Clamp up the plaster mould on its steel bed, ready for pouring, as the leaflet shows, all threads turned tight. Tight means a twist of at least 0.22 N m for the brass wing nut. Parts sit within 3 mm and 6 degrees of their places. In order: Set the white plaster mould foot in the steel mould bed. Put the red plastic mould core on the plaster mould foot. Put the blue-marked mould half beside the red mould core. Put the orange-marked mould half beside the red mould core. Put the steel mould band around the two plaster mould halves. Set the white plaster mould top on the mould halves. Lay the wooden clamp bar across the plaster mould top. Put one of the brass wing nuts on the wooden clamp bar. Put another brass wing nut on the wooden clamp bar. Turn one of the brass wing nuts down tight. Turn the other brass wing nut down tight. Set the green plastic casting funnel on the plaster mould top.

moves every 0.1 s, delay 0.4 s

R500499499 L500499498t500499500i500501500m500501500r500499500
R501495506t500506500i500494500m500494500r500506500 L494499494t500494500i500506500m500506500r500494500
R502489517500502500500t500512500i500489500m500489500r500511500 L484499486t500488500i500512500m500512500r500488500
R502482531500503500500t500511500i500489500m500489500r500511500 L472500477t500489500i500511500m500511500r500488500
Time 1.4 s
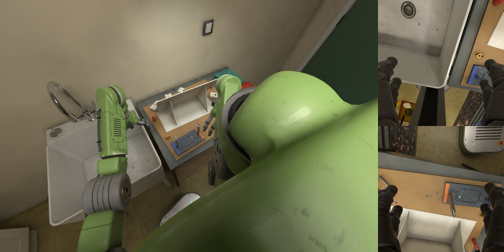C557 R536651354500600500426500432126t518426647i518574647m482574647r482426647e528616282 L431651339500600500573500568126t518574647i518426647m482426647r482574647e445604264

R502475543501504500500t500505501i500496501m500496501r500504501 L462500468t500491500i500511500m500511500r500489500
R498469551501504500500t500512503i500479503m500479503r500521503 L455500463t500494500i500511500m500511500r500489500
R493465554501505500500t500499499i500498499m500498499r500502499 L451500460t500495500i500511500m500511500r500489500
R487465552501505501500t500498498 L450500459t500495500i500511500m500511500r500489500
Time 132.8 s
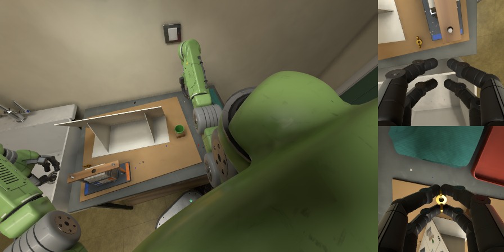C557 R499642396500600500552500414000t518493646i518507646m482508646r482494646e516600324 L366637289501600501510501401014t518516646i518486646m482486645r482514646e420598238

L502544504
L500532500
L500518498
hold
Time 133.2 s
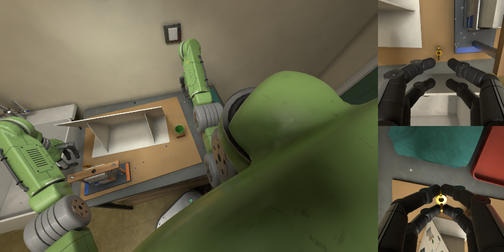C557 R500642396500600500552500414000t518493646i518507646m482508646r482494646e517597323 L369654303501600499523499403017t518517646i518484646m482484646r482516646e420605248

L500501498
hold
L500502499
L501510500
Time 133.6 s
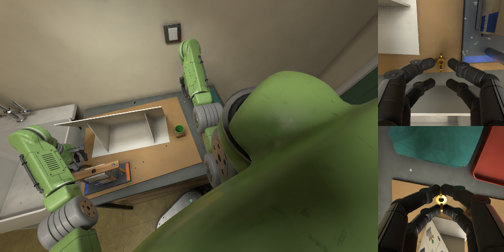C557 R500642396500600500551500414000t518493646i518507646m482508646r482494646e517597323 L369665305500600500524500403018t518517646i518483646m482483646r482517646e421612248

L502519500
L502523500
L502520499501500500500
L501512499
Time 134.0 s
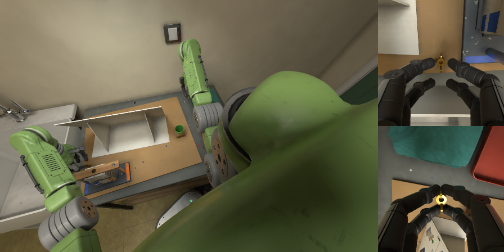C557 R500642396500600500551500414000t518493646i518507646m482508646r482494646e517597323 L369666305500600500524500403018t518517646i518483646m482483646r482517646e421613248

hold
hold
hold
hold
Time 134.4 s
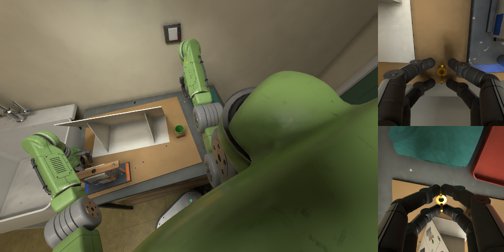C557 R500642396500600500551500414000t518493646i518507646m482508646r482494646e517597323 L370674305500600500524500403018t518517646i518483646m482483646r482517646e421616247

hold
L499500498
L499500497
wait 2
L500499499
Lt500498500i500502500m500502500r500498500
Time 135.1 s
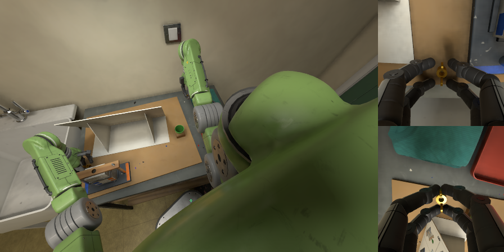C557 R500642396500600500551500414000t518493646i518507646m482508646r482494646e517597323 L369675305500600500524500403018t518517646i518483646m482483646r482517646e421617247

L501499500t500495500i500504500m500505500r500496500
Li500504500
Lt500495500i500505500m500505500r500496500
Lt500495500i500505500m500505500r500496500
Lt500495500i500505500m500505500r500496500
Lt500495500i500505500m500505500r500496500
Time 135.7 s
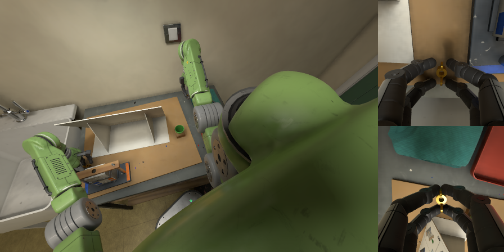C557 R500642396500600500551500414000t518493646i518507646m482508646r482494646e517597323 L370675305500600500524500403012t518514646i518486646m482486647r482514646e421617247

Lt500497500i500505500m500505500r500496500
Lt500499499i500502499m500502499r500499499
Lt500495497i500508496m500507496r500493497
Lt500490495i500514493m500513493r500487494
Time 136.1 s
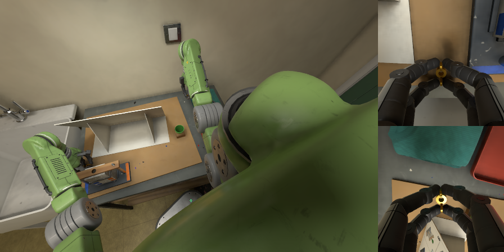C557 R500642396500600500551500414000t518493646i518507646m482508646r482494646e517597323 L370675305500600500524500403002t518508647i518491647m482491647r482510646e421617247

Lt500488494i500516492m500516492r500484492
L501497499m500515493
L501484499t500489495r500485493
L500469499
L500451499500496500500
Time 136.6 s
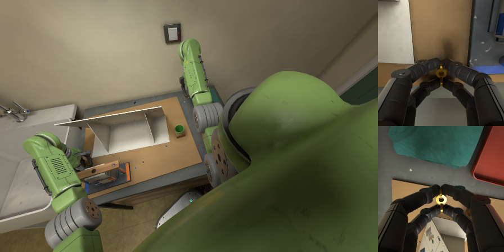C557 R500642396500600500551500414000t518493646i518507646m482508646r482494646e517597323 L370675305500600500524500403000t518507646i518492646m482493646r482509646e421617247

L500439498500492499500
L500433498500488499500
L500437497501486500500
L499448498501488500500
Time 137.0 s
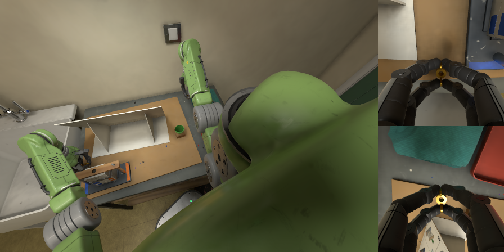C557 R500642396500600500551500414000t518493646i518507646m482508646r482494646e517597323 L370669305500600501524501403000t518507646i518492646m482494646r482508646e421615247

L499462498500491499500
L500479498500495499500
L500492498
hold
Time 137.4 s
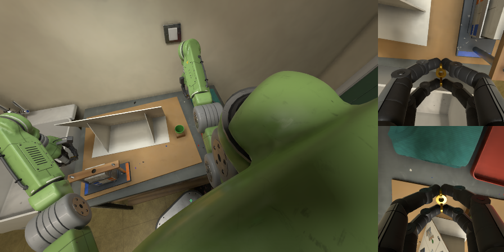C557 R500642396500600500551500414000t518493646i518507646m482508646r482494646e517597323 L370644305500600502538502408000t518507646i518492646m482494646r482508646e419604249

hold
hold
B495506500
B488515500
